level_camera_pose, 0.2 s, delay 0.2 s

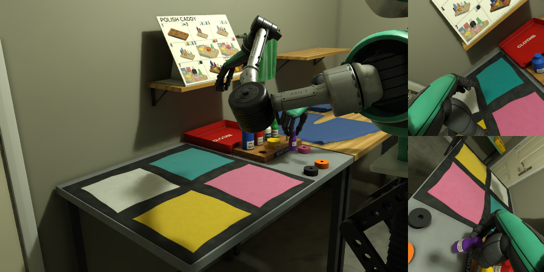R 334 439 1377, -9 99 14, -84 0 -54, 15, tips 15 32 124, 21 61 125, 4 63 125, -13 56 122, -28 59 110. L 107 229 1217, 0 100 0, 74 0 -67, 96, tips 15 12 123, 21 -106 124, 4 -106 125, -12 -107 122, -28 -104 102. Base. Camera 1365, -1 30 95, 100 3 0
R584610594491599514416500446015t500500500i500500500m500500500r500500500l500500500 L527557554500600500574500433096t500500500i500500500m500500500r500500500l500500500 B500500500

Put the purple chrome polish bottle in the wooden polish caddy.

R571609601489598514422500437000t501514496i499492497m500494498r500501500
